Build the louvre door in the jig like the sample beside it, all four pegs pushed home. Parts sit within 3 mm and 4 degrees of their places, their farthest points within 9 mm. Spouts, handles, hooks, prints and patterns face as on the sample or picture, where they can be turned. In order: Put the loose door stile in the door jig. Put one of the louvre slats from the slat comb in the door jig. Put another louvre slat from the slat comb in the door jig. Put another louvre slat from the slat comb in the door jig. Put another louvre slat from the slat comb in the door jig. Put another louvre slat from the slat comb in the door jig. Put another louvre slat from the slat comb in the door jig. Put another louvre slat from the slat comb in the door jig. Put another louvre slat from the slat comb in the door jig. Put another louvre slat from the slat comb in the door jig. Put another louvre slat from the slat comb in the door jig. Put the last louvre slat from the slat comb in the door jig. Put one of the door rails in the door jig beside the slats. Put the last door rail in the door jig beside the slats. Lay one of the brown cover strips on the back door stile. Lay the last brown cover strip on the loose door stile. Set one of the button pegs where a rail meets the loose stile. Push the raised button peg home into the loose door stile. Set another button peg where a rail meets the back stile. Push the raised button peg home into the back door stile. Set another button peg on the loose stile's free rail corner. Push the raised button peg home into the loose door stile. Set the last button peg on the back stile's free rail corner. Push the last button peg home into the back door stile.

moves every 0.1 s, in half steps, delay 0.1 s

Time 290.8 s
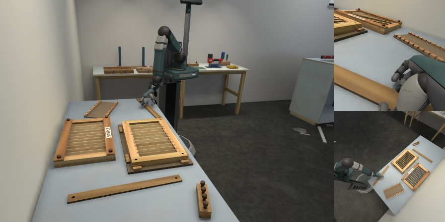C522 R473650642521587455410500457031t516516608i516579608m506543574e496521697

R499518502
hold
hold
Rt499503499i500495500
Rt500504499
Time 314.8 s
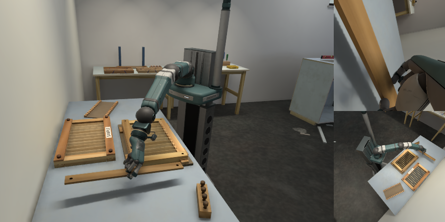C522 R467634424447583482532500405022t517521607i517572608m506545563e509561540

R503480502
R508464509
R530464533500498500500
R553480563501496498500
R568492582501496498500
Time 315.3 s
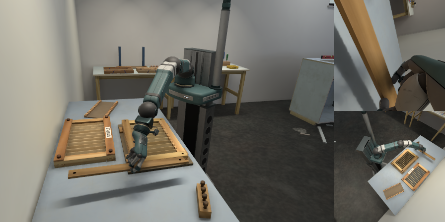C522 R473628430448583482533500406022t517521606i517572608m506545563e511545543

R575500587502494497500
R576506588502494497500
R575506587502494497500
R575504587502494497500
R576504585505494496500
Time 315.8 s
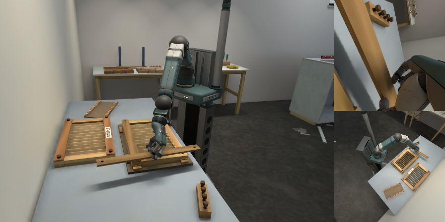C522 R492629452450584479538500408022t517521606i517572608m506545563e519523552

R571506582504492498500
R563506573504494498500
R547504553502496497500
R530502533501496498500
R515502516
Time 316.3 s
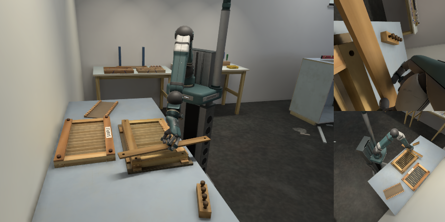C522 R505630469452585478543501410022t517521606i517572608m506545563e524514559

hold
hold
hold
R501500498 B500500498
B500500493
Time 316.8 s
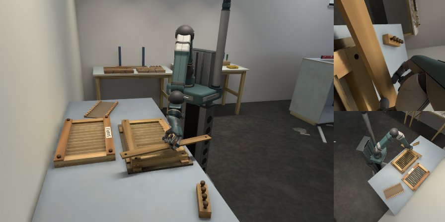C522 R506630469453585478543501410022t517521606i517572608m506545563e524513559

B500500486
R500498500 B500500479
R499498502 B500500472
B500500465
B500500458
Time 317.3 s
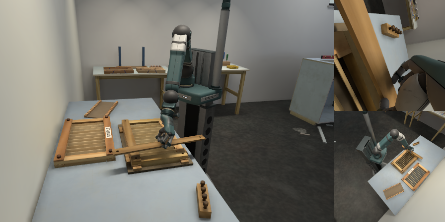C522 R491630474451585483534501406022t517521606i517572608m506545563e519513561

B500500452
B500500446
R497500500 B500500441
B500500435
B500500430
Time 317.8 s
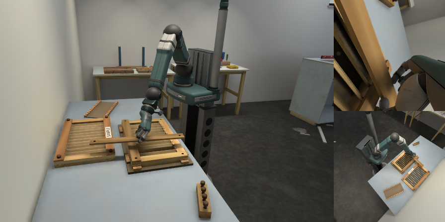C522 R459630488448585494514501401022t517521606i517572608m506545563e505513567

B500500425
Rt499511496 B500500422
B500500419
B500500416
R499498502 B500500413
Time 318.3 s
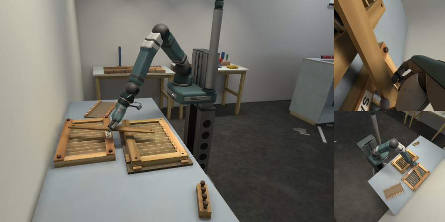C522 R426630515448585507489501401022t516522606i517572608m506545563e489513581

B500500411
B500500410
B500500410
B500500410
B500500411
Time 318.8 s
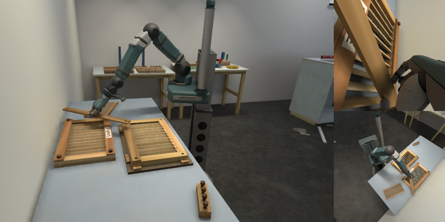C522 R396630558453585523458501409022t516522606i517572608m506545563e477513601

B500500412
B500500413
B500500416
B500500419
B500500423
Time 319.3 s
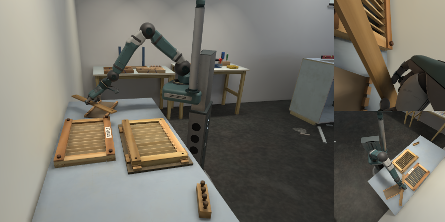C522 R380630611463585537431501428022t516522606i517572608m506545563e471513623

B500500427
B500500431
B500500436
B500500442
R501500498 B500500448
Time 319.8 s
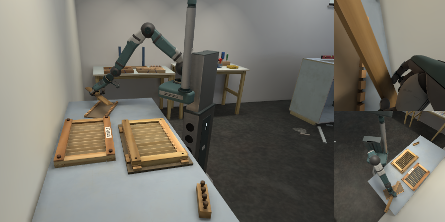C522 R380630647472585544417501444022t516522606i517572608m506545563e471513641

B500500454
B500500461
B500500467
B500500474
B500500481
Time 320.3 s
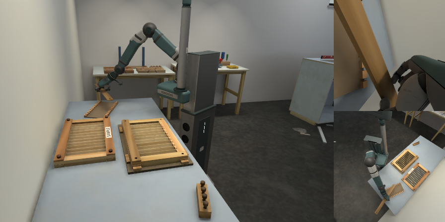C522 R384630670478585547410501457022t516522606i517572608m506545563e473513651

R500498500 B500500489
R500498497
B498500499
B493500500
B487500499
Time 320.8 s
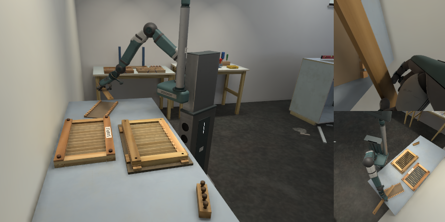C522 R384630671479585547409501458022t516522606i517572608m506545563e474513652

B481500498
B475500498
B470500497
B466500497
Rt501511496 B461500496
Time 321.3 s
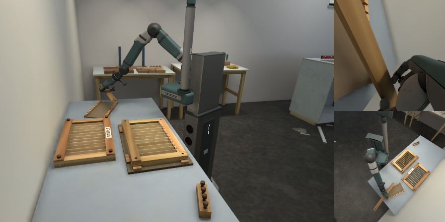C522 R395630662479585548409501459022t516522606i517572608m506545563e484513643

B456500495
B451501494
B447501494
B443500495
B440500496
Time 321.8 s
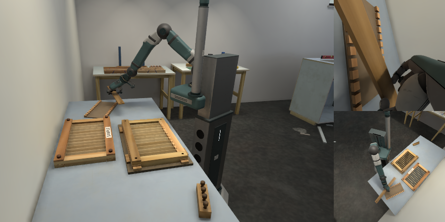C522 R412630648480585548408501460022t517522606i517572608m506545563e501513626

B436500494
B433501493
B430501493
B428501493
B426501494
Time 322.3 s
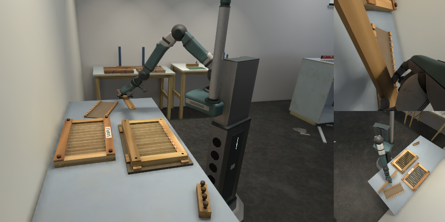C522 R437630626481585549407501463022t517522606i517572608m506545563e525513602

B424501493
B422501493
B421500493
B421500493
R500500500 B421501492
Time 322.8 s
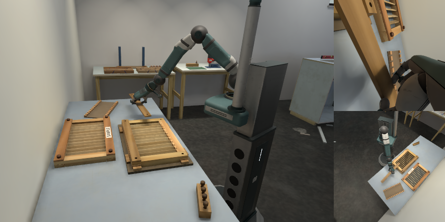C522 R464630599482585549406501465022t517522606i517572608m506545563e552513573

B421501491
B421501493
B422500493
B423501492
B425501492
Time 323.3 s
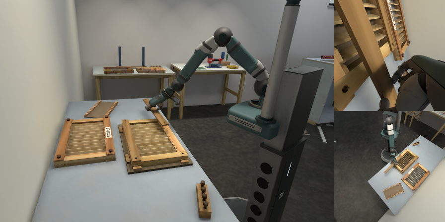C522 R491630573484585550405501468022t517522606i517572608m506545563e578513544

B426501493
B429500495
B432500494
B435500493
B438501492
